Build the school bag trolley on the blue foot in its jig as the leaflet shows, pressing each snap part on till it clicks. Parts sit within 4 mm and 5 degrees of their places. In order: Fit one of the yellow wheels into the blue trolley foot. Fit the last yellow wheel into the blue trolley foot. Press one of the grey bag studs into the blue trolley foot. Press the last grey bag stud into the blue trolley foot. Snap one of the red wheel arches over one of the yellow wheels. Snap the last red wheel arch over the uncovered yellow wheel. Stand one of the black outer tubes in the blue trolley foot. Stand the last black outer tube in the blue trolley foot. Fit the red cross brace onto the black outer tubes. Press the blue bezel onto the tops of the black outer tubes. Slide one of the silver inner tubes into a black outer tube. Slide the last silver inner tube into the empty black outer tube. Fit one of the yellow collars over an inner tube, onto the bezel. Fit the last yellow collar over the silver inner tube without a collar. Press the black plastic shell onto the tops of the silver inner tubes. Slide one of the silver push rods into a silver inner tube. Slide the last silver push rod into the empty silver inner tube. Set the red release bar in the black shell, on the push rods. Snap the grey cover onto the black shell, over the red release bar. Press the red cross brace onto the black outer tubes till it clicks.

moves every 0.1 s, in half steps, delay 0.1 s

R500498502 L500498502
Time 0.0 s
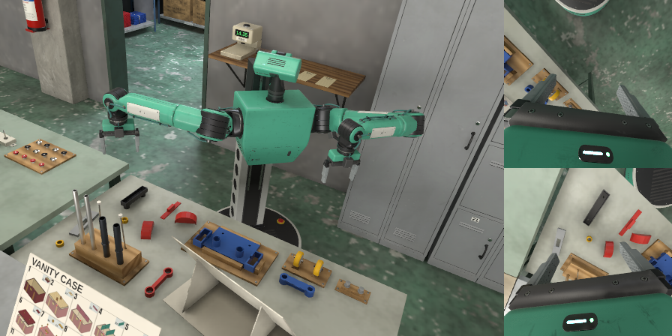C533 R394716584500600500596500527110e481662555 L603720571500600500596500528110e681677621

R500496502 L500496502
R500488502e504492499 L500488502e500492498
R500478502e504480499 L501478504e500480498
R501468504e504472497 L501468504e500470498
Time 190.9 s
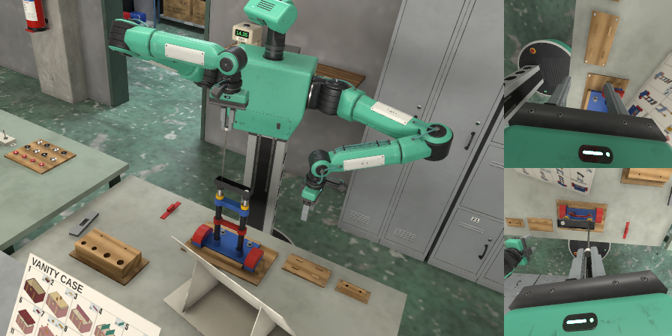C533 R493654533500600499403500522012e410602573 L570730528499600501454500411060e660648533

R500516502
R500508502
hold
hold
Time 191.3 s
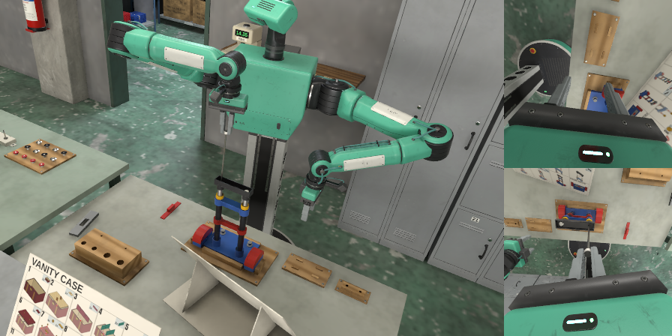C533 R493657533499600499403500522012e409603573 L570730528499600501454500411060e660648533

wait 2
R497520505e496508499
R495542505500500498500e492518497
R494554503e489526493
R494558503500500498500e491528491
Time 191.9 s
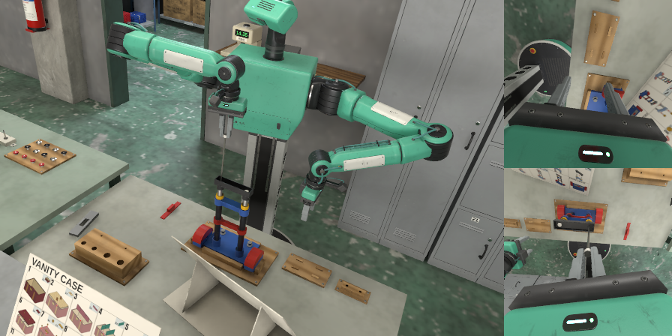C533 R493662533500600499403500522012e408605573 L570730528499600501454500411060e660648533

R497574505
R498588502
R498596502
R498594502
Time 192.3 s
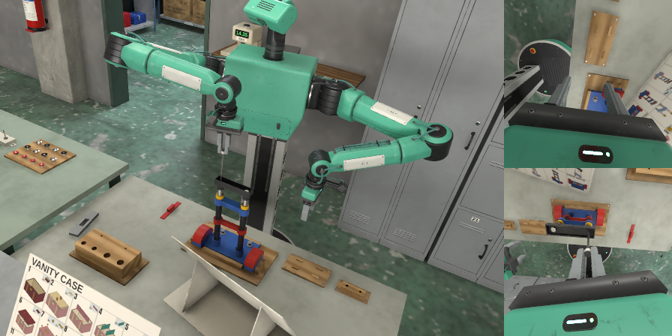C533 R492679533501600500403501522012e406613570 L570730528499600501454500411060e660648533

R499586504
R499574504
R500552502e504524487
R500530502
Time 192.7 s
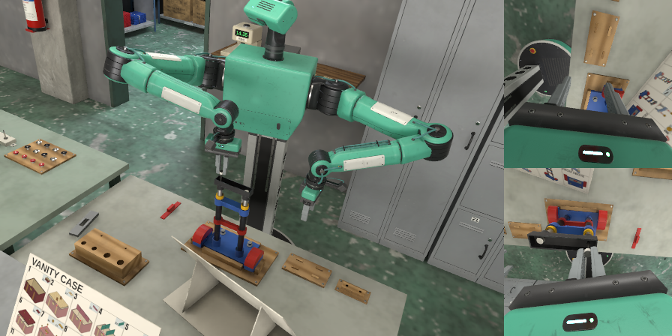C533 R492698533501600500402501522012e406623565 L570730528499600501454500411060e660648533

R499514504
hold
hold
R498500502
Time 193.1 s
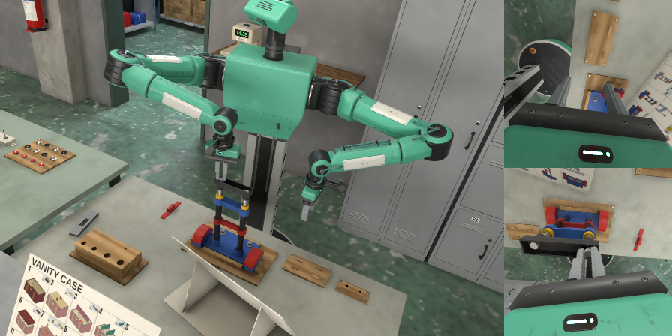C533 R492702533501600499402501522012e407624564 L570730528499600501454500411060e660648533

R498500502500500500510
hold
R498500502
hold
R494496503500500500516
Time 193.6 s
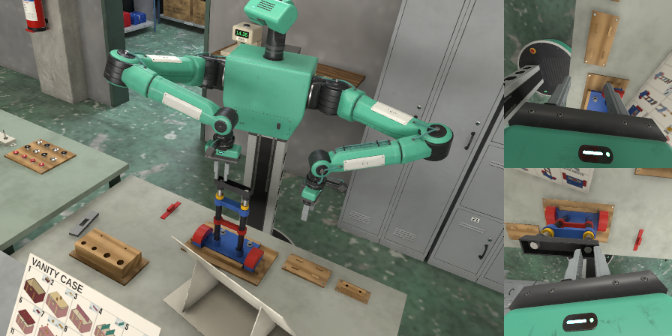C533 R492702533501600500402501522021e407624564 L570730528499600501454500411060e660648533

R480474505500502500500
R461454511
R437476525500504500500
R416514536500506500500
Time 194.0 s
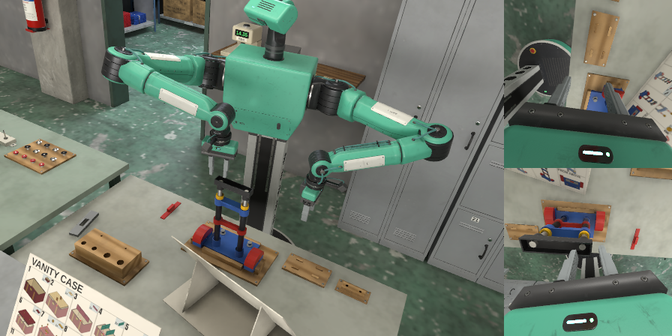C533 R488697534501600500403501523037e403622569 L570730528499600501454500411060e660648533

R409540545500506500500e433526570
R416552548500504500500e441528569
R427556553500504500500
R433560556500506502500
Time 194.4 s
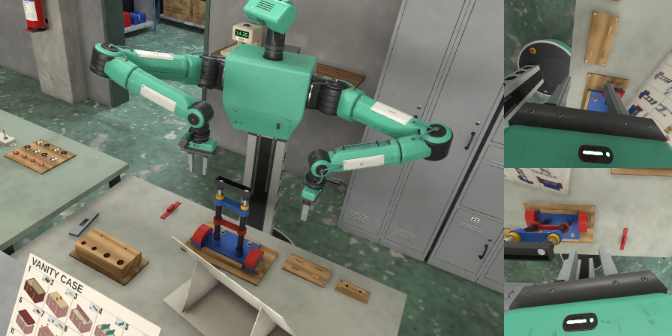C533 R470704542501600499404501527037e389626584 L570730528499600501454500411060e660648533

R439564557500506502500
R442566561500506502500
R446568564
R452570565500504500500e471538567
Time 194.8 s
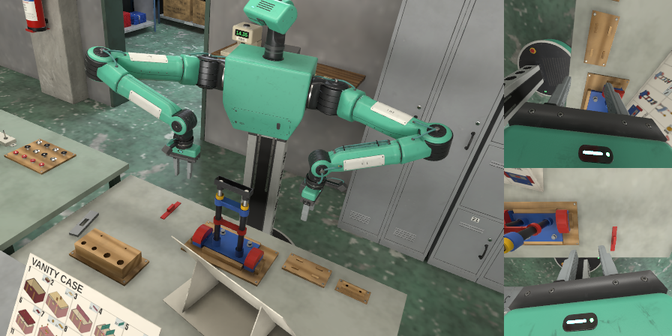C533 R456718555500600500405500531037e378636599 L570730528499600501454500411060e660648533

R457572567500506500500e477534564
R461574566500506502500e479544564
R467576565500506502500e483556565 Le497502496
R473580564e488556560
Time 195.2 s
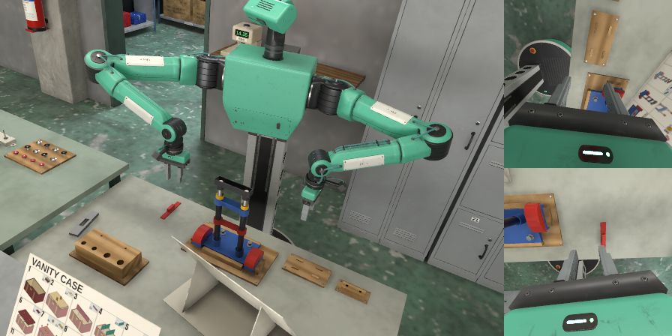C533 R446735569500600500406500535037e372645614 L570730528499600501454500411060e660649533

R478584560500504502500e493556549
R481588553500506502500
R488594544500506500500
R494594533500506500500e506552503
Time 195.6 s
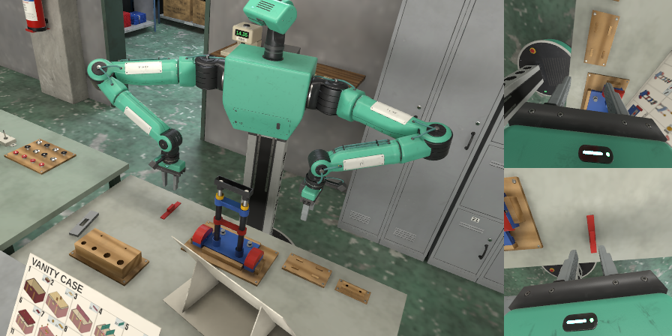C533 R441754582500600500408500538037e371657626 L570730528499600501454500411060e660648533

R499582522
R500562512500502500500
R501534504
R500510502
